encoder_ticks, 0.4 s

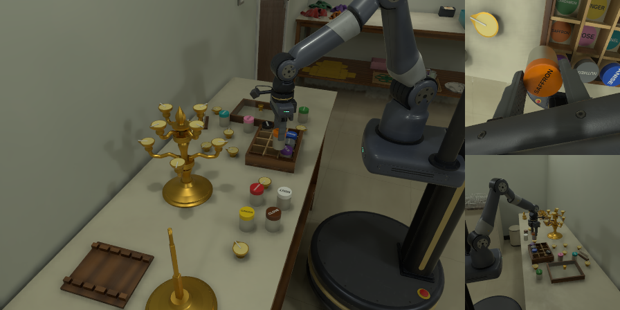R joints -29 36 85 0 59 4, 460 227 151, -1 0 -100, 43 -90 0, 41. Torso joints 507. Base. Camera 321 1194 729, 24 -79 -57, -96 -30 0
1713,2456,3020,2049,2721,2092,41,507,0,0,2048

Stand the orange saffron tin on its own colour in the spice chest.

1766,2469,3008,2044,2719,2041,33,507,0,0,2048
